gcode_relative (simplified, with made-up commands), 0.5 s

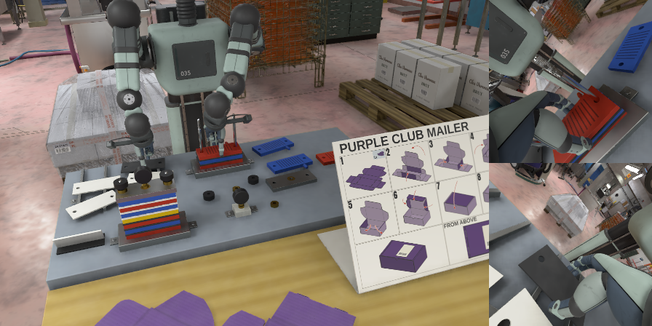R 347 -226 19, 0 0 -100, -99 12 0, 57, tips 13 4 104, 20 74 105, 5 74 105, -8 34 52. L 419 1 68, 1 0 -100, 100 0 1, 53, tips 12 -5 105, 19 -71 106, 5 -71 106, -8 -36 47. Base. Camera 1526 -210 648, -84 22 -49, 28 96 -4

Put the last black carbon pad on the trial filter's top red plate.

T1 G91 G1 X-0.3 Y0.3 Z17.4 A-0.2 B0.0 C-0.3 S42.4
T1 M100 (ring) 0.0 1.1 -4.2
T2 G91 G1 X0.2 Y0.2 Z-1.0 A0.0 B0.0 C0.0 S50.7
T2 M100 (thumb) -0.6 8.4 0.0
T2 M100 (index) 0.4 -4.4 0.0
T2 M100 (middle) 0.1 -4.3 0.1
